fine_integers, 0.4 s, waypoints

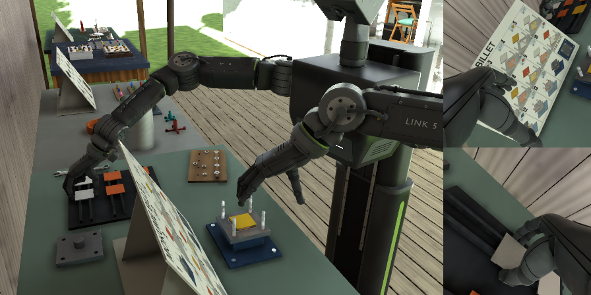R 659 -368 24, 0 0 -100, 97 -24 0, 47, tips 13 10 104, 20 70 106, 6 69 105, -9 34 53, -18 33 48. L 458 200 243, 0 0 -100, -77 64 0, 81, tips 13 10 103, 18 -89 104, 3 -90 105, -11 -90 102, -24 -88 86. Base. Camera 854 658 619, -49 -76 -42, -84 54 0
65909,-36839,2405,-24662,-19405,-3,4733,1264,967,10447,1985,6979,10563,554,6942,10549,-851,3373,5346,-1759,3275,4821,45788,19971,24321,-13330,28437,-27,8060,1263,1034,10330,1773,-8905,10425,338,-8955,10524,-1054,-9011,10210,-2366,-8789,8573,0,0,0

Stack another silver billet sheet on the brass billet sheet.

65204,-36106,4508,-24663,-19405,-4,3285,1270,1396,10434,1979,6880,10563,552,6725,10513,-853,3394,5192,-1765,3273,4665,45814,19979,24308,-13332,28440,-23,8060,1263,1034,10330,1774,-8905,10425,338,-8955,10524,-1054,-9011,10210,-2367,-8788,8573,3,8,0
